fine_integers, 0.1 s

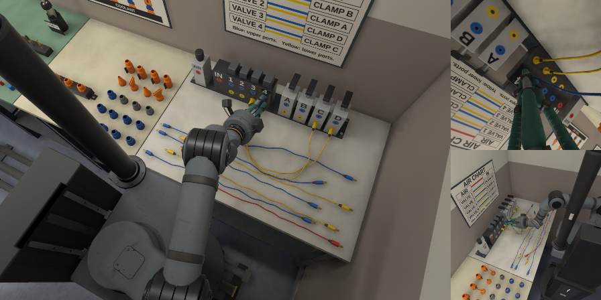R 125 624 99, 5 93 -38, -2 -38 -93, 15. Base. Camera 304 59 979, -22 35 -91, 90 43 -5
12510,62358,9938,-19561,523,-392,1471,0,0,0

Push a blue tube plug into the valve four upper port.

12594,63249,10038,-19542,537,-402,0,-2,2,0
